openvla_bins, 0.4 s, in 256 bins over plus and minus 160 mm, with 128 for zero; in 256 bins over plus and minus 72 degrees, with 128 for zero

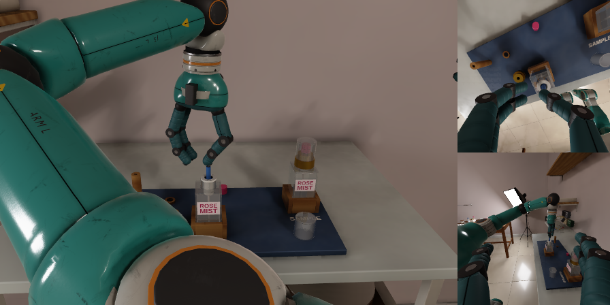R 345 -89 462, -100 5 2, 0 -44 90, 126, tips 0 -75 146, 12 74 147, -12 74 147. L -51 6 630, -6 91 40, 93 20 -31, 17, tips 0 17 145, 12 -18 146, -12 -18 146. Base. Camera 430, 2 -91 -42

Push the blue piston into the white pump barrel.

128 128 128 128 128 128 255 128 128 128 128 128 128 128 128 128 123 115 122 128 122 125 113 128 145 127 128 117 128 128 117 128 128 128 128
